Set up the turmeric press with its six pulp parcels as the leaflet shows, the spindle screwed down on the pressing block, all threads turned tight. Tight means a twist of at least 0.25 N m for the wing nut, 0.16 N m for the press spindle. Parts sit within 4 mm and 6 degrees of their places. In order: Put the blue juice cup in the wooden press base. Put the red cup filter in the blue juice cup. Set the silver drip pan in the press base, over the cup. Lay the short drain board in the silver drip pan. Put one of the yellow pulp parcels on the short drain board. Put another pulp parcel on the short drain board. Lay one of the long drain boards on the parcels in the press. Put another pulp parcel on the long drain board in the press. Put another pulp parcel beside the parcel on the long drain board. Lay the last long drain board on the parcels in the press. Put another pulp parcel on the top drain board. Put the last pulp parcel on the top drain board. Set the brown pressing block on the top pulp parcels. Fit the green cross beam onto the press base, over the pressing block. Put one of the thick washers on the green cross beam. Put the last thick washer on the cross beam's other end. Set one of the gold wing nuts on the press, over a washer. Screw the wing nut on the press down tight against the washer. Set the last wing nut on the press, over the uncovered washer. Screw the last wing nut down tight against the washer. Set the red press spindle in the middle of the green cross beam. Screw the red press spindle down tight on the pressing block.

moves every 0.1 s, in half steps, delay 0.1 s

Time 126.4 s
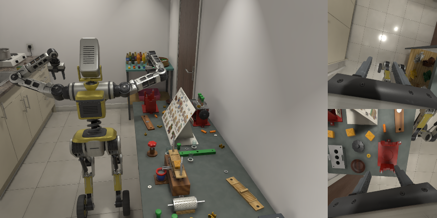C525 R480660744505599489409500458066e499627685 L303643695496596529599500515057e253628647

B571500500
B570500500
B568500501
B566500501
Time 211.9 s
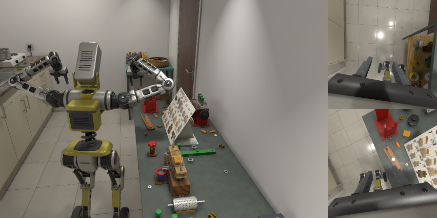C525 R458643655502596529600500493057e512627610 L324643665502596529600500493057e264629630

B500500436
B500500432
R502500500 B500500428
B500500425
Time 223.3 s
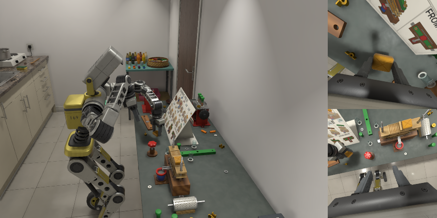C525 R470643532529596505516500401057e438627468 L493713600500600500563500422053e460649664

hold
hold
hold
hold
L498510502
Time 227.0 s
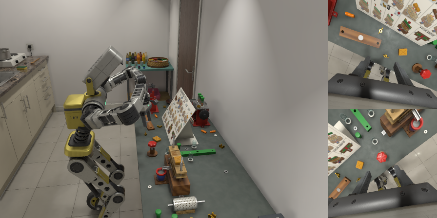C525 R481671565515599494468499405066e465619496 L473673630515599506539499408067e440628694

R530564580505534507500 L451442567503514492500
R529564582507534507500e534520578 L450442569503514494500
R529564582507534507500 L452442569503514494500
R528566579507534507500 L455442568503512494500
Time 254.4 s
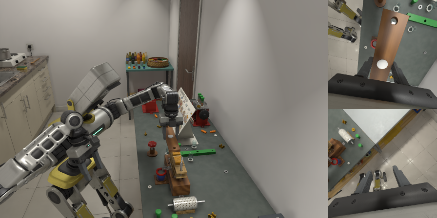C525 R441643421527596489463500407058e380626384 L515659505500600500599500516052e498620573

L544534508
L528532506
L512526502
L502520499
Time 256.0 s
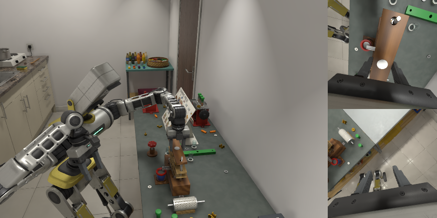C525 R441643421527596489463500407058e380626384 L522677506500600500599500516052e500629575

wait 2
L503502501e498494501
hold
L499502503
L496500502
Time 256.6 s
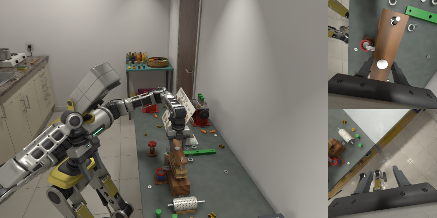C525 R441643421527596489463500407058e380626384 L522677506500600501599500517052e500628575

hold
L496500500
L495500498
L497500497
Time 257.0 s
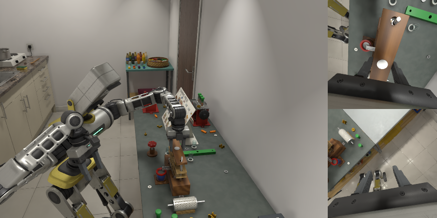C525 R441643421527596489463500407058e380626384 L522677506500600500599500517052e500628575

L498500494
hold
L500498496
L501498497
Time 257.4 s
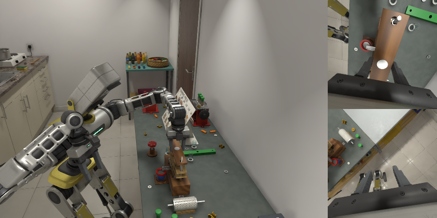C525 R441643421527596489463500407058e380626384 L522677506500600500599500517052e500628574

L502498499
L501498502
L502498504
L499500503
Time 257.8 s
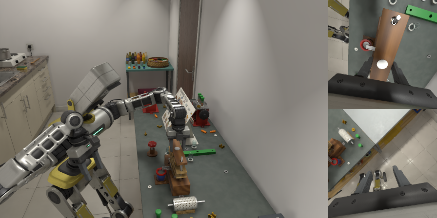C525 R441643421527596489463500407058e380626384 L522677506500600500599500516052e500628574

L497500499
hold
hold
hold
L498508501
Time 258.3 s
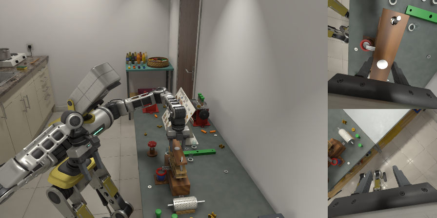C525 R441643421527596489463500407058e380626384 L522677506500600500599500517052e500628575

L500516500
L500522500
L500522500
L500520500
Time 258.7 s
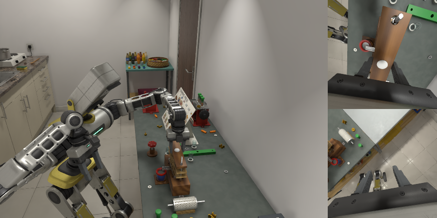C525 R441643421527596489463500407058e380626384 L522680506500600500599500516052e501629575

L501520502
L501520502
hold
hold
L499500503
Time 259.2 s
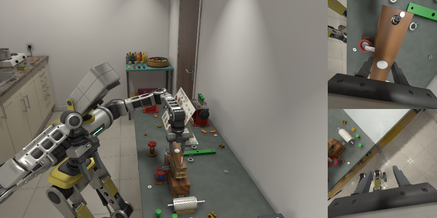C525 R441643421528596489463500407058e380626384 L522680506501600500599499516052e501630575

L499480503
L499456503
L501430502
L499434503
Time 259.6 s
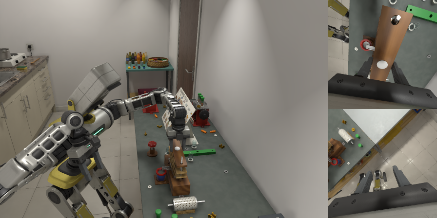C525 R441643421527596489463500407058e380626384 L522675506500600500599500516052e500628575

L498442501
L488450498
L477458496
L461464494
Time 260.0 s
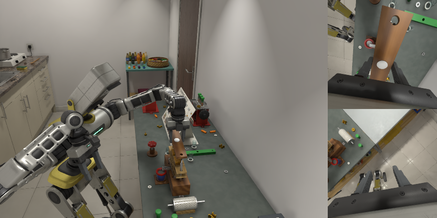C525 R441643421527596489463500407058e380626384 L519661506500600500599500516052e499622573

L454472493e492476501
L463480494500502500500
L474486495
L487494499500500500500
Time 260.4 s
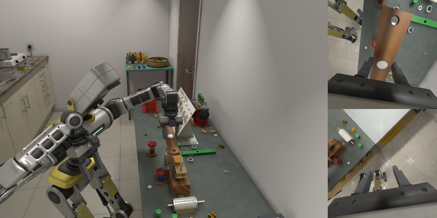C525 R441643421527596489463500407058e380626384 L511657504500600500599500515052e497618573

hold
hold
hold
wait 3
L513506501496500500500
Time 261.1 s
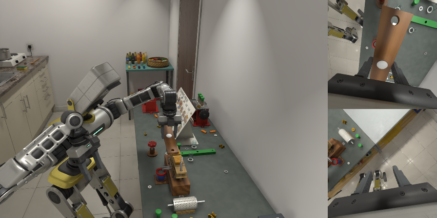C525 R441643421527596489463500407058e380626384 L511656504500600500599500516052e497618574

L527516502488500498500
L537524506482500499500
L542526507481502497500
L536526505484502498500
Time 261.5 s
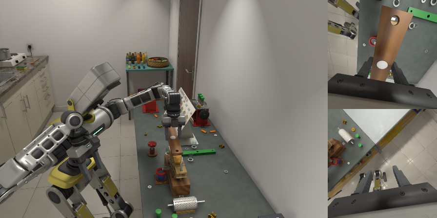C525 R441643421527596489463500407058e380626384 L517660505501600490599500516052e498622577

L525526503488500498500
L513522501
L504518500
L500516500
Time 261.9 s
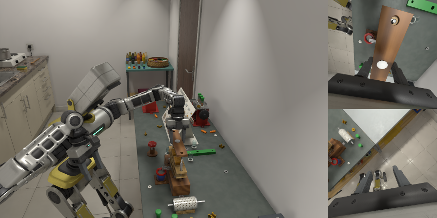C525 R441643421527596489463500407058e380626384 L522666506502599483599500515052e498627582

L500514500
hold
hold
hold
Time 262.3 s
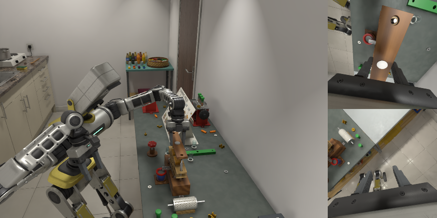C525 R441643421527596489463500407058e380626384 L522668506502599484599500515052e498628582

L498512501
L500526500
L500532500
L500530500
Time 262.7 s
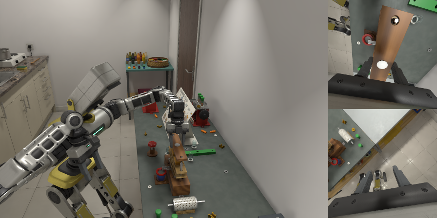C525 R441643421527596489463500407058e380626384 L522673506502599484599500515052e498630583

L500524500
L500516500
L500506500
hold
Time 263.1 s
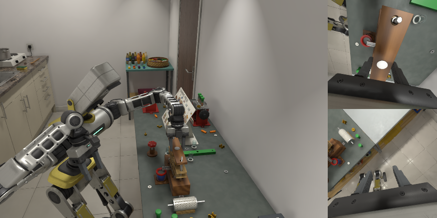C525 R441643421527596489463500407058e380626384 L522677506502599484599500515052e499631583

hold
L498508501
L498516501
L500524500
L500524500
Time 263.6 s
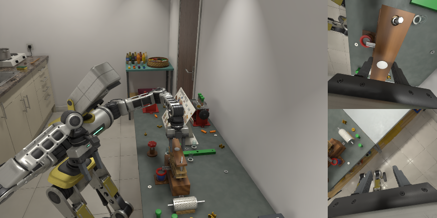C525 R441643421527596489463500407058e380626384 L522679506503599484599500516052e499632583

L500520500
L498518501
L498510501
hold
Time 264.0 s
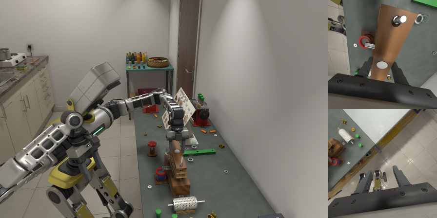C525 R441643421527596489463500407058e380626384 L522681506503599483599500515052e499634584

hold
L498490501
L498470501
L498444501e496472495
L497428499e494462491
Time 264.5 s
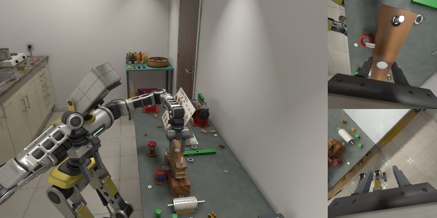C525 R442643421527596489463500407058e380626384 L522678506502599483599501515052e499633583

L498438501
L496440502
L487450499504500500500
L474460495512500502500
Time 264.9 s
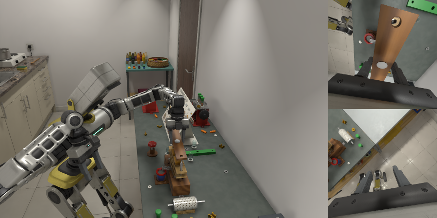C525 R441643421527596489463500407058e380626384 L521664506502599484599500515052e498626582

L459466495516502502500
L446470496517506506500
L460480497515502505500
L477490496512498502500
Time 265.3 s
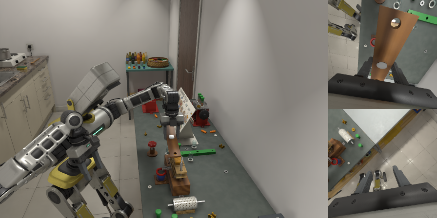C525 R441643421527596489463500407058e380626384 L512657505500600497599500515052e497619575

L488494498
hold
hold
hold
hold
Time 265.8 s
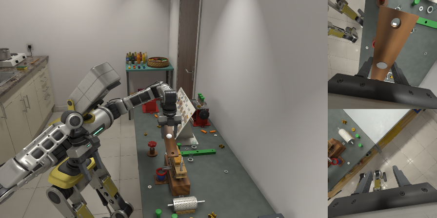C525 R441643421527596489463500407058e380626384 L511656504500600500599500516052e497618574

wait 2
L507504501493500499500
L516510502486502497500
L523514504480502498500
L526516505475500497500
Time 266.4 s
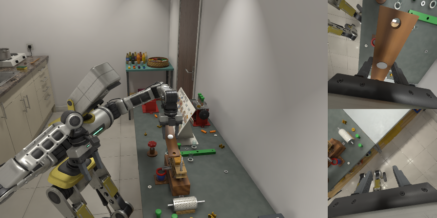C525 R441643421527596489463500407058e380626384 L513658505501600492599500515052e497620576

L528516504472500496500
L526516505472502496500
L526516505475502497500
L523518504478500498500
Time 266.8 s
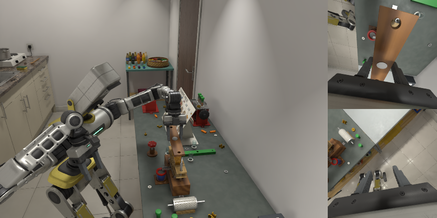C525 R441643421527596489463500407058e380626384 L520662506504595470599500514052e496629589

L513520501487500499500
L504522500493500499500
L502520499
L500518500
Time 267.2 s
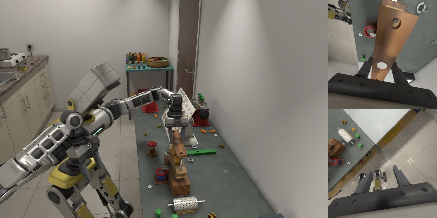C525 R441643421527596489463500407058e380626384 L522667506505593463599501515052e495633592

L500510500
hold
hold
L500512500
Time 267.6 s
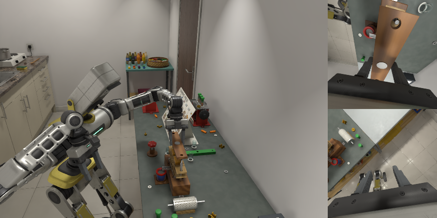C525 R441643421527596489463500407058e380626384 L522668506505593463599501515052e495633592

L500526500
L500532500
L498530501
L501522502
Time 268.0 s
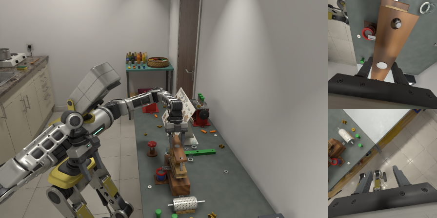C525 R441643421527596489463500407058e380626384 L522674506505593463599501515052e495635593

L501514502
L500506500e498492501
Le499492498
hold
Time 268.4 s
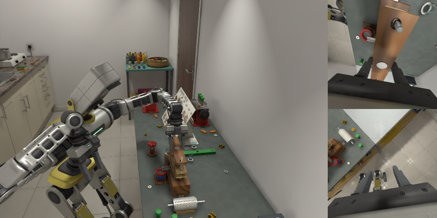C525 R441643421527596489463500407058e380626384 L522677506505593463599501515052e495635594

hold
hold
L500508500
L498518501
L498524501
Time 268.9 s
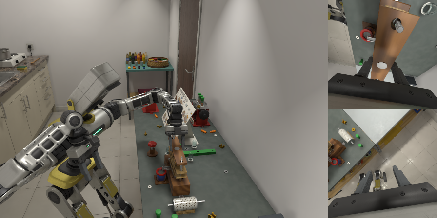C525 R441643421527596489463500407058e380626384 L522677506505593464599500515052e495636593

L498524501
L497522499
L497518499
L497508499501502502500
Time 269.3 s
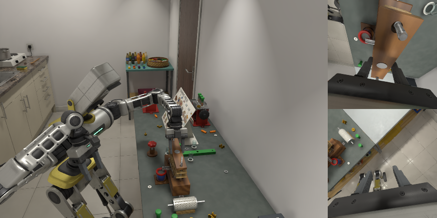C525 R441643421527596489463500407058e380626384 L522682506505593463599500515052e495638594

L497506499
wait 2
L497506499498502501500
L497506499496502500500
L497504499494500500500
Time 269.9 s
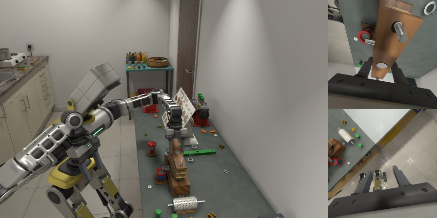C525 R441643421527596489463500407058e380626384 L522682506505592461599501515052e494638595

L497502499494500500500
L498502501494500500500
L498500501494500500500
L498500501492500501500
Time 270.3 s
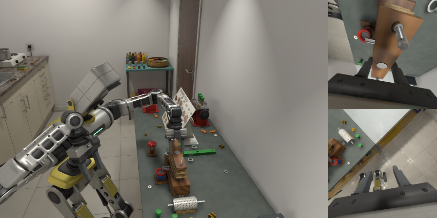C525 R441643421527596489463500407058e380626384 L522683506505590457599501515052e493640597

L499498498492500501500
L499498498
hold
hold
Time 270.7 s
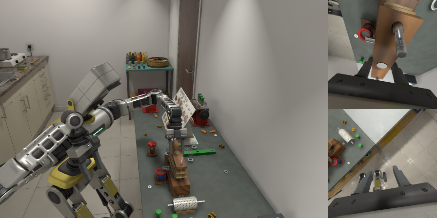C525 R441643421527596489463500407058e380626384 L522683506505588454599502515052e492640598

L497500499
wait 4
L497502499500500500514
hold
hold
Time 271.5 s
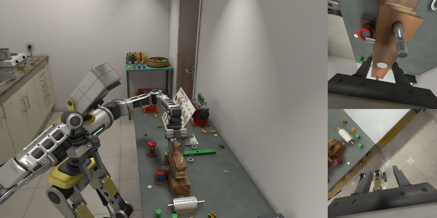C525 R441643421527596489463500407058e380626384 L522683506506588454599502515066e492641598

L500500500
hold
hold
L500478500
L501456502500498500494
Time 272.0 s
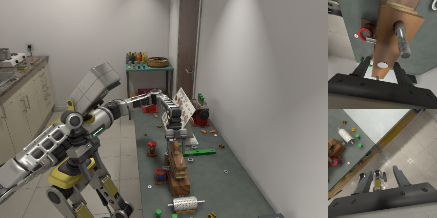C525 R441643421527596489463500407058e380626384 L522683506505588454599502515066e492641598

L504442505504486500500
L508442510507474501494
L518464523510468503500
L529492540510466504500
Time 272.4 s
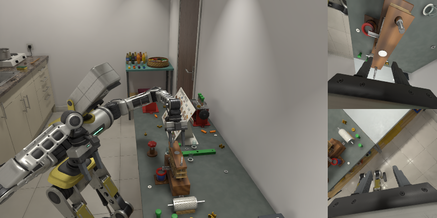C525 R441643421527596489463500407058e380626384 L523671508511590458596502528054e492636597

L537510550510464504500
L542518554510464504500e492498512
L542520556510466504500e492498512
L541524559509466505500e492500512
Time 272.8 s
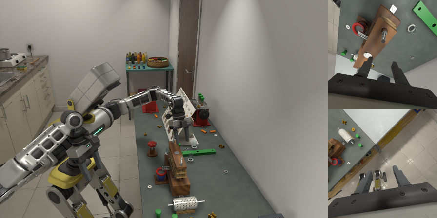C525 R441643421527596489463500407058e380626384 L532674520518594471583502556054e491635600

L541524559509466505500
L540524557509466507500
L540526557507464508500
L540524557507464508500
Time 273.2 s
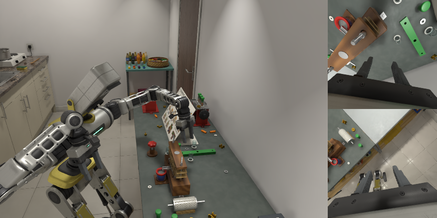C525 R441643421527596489463500407058e380626384 L542679533519596482565502576054e490636602

L539522558507466508500
L538524556506466509500
L540524557506466509500
L540524557506466509500
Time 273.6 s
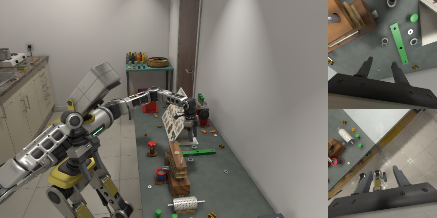C525 R441643421527596489463500407058e380626384 L549684544517598490545502589054e490637602

L537524554506464509500
L534526553505464511500
L532530547503466512500
L527536541502466510500
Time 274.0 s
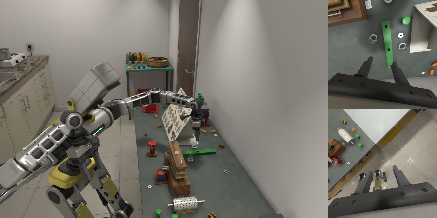C525 R441643421527596489463500407058e380626384 L558690558509600497516501599054e493639598

L518546529502466510500
L511554517502466510500e510510481
L505558507501470508500
L501554502500476506500
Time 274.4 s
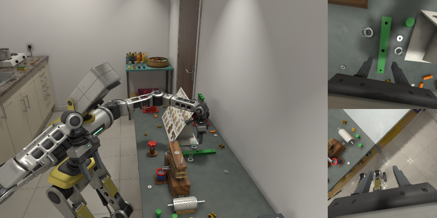C525 R441643421527596489463500407058e380626384 L561700562502600500493500600054e495641595

L498544501500486504500
L500532500
L500516500
hold
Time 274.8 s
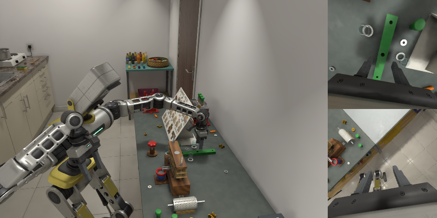C525 R441643421527596489463500407058e380626384 L561709562499600500484500599054e496645592

hold
hold
hold
L496520500
L494540500
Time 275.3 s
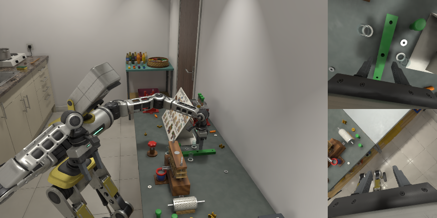C525 R441643421527596489463500407058e380626384 L561711562500600500484500599054e496645593

L494550502500498500500
L496548500
L497540499
L500528500
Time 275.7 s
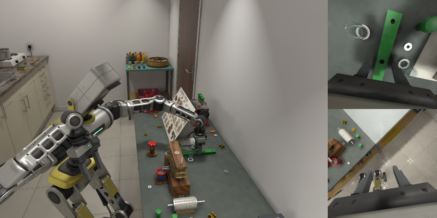C525 R441643421527596489463500407058e380626384 L560721562500600500483500599054e496649592

L500514500
hold
hold
L500500500500500500494
hold
